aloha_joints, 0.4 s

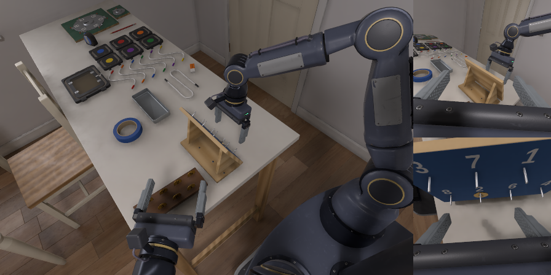R joints -9 35 16 90 -21 62 -56, 481 -54 108, 0 17 -98, 100 0 0, 110. L joints 34 -16 -9 136 73 76 51, 341 220 267, 70 -71 -9, -71 -70 8, 110. Torso joints 474. Camera 86 275 749, 52 -31 -80, -62 -78 -10
[0.600, -0.271, -0.164, 2.377, 1.278, 1.325, 0.897, 1.00, -0.161, 0.606, 0.277, 1.570, -0.362, 1.083, -0.985, 1.00, 0.474]

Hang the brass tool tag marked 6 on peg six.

[0.600, -0.271, -0.164, 2.377, 1.279, 1.325, 0.897, 1.00, -0.157, 0.635, 0.270, 1.592, -0.376, 1.034, -0.985, 0.54, 0.474]
